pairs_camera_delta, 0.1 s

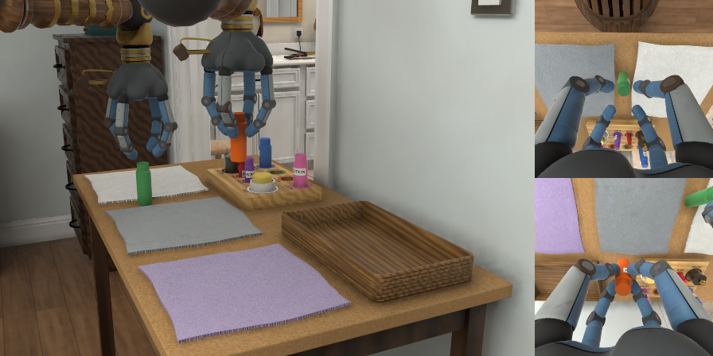R -56 -98 1140, 0 96 27, 35 -25 90, 26, tips 0 -23 178, 22 0 178, -1 23 179, -24 0 179. L -268 -66 1270, 1 96 27, -94 -9 33, 53, tips 0 37 179, 37 0 178, 0 -36 179, -36 0 179. Base. Camera 408, 0 -96 -27

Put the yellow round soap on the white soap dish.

R: position x=+16 y=-9 z=+32 rotation rx=+0.3 ry=+0.1 rz=-0.4 grip=-15 thumb thumb_x=-1 thumb_y=+8 thumb_z=-4 index index_x=-15 index_y=+2 index_z=-8 middle middle_x=+0 middle_y=-16 middle_z=-9 ring ring_x=+15 ring_y=+1 ring_z=-8 | L: position x=+0 y=+4 z=+1 grip=+1 thumb thumb_x=+0 thumb_y=-1 thumb_z=+0 index index_x=+0 index_y=+0 index_z=+0 middle middle_x=+0 middle_y=+0 middle_z=+0 ring ring_x=+0 ring_y=+0 ring_z=+0 | base forward=+0 left=+0 turn_left=+0.0
